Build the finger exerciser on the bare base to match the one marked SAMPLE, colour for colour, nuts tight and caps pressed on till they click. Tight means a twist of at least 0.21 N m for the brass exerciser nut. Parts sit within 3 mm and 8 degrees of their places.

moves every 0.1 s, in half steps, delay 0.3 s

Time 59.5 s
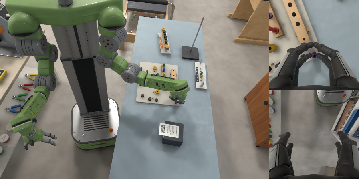C555 R385773346500600500598500518126t518426647i518574647m482574647r482426647e386731420 L588777427517594530588500452000t518504646i518492646m482487647r482514647e508727440

L515452518500502500500
L536456534500510500500
L557470553500520500500t500498499
L569480564500524500500
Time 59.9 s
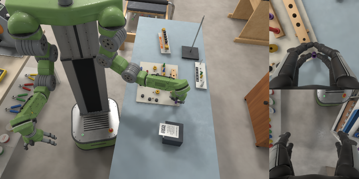C555 R385773346500600500598500518126t518426647i518574647m482574647r482426647e386731420 L589774428517594530588500452000t518505646i518492646m482487647r482515647e509726440

L575482570500524500500
L577484571500524500500
L578482569499524497500
L576482568499524497500
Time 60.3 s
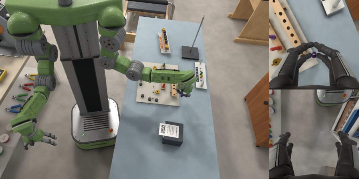C555 R385773346500600500598500518126t518426647i518574647m482574647r482426647e386731420 L602767439520594528580500440000t518505646i518492646m482487647r482515647e518722442

L575482570499524497500
L577482571499524497500
L577480571499524497500i500504499
L575480570501524498500
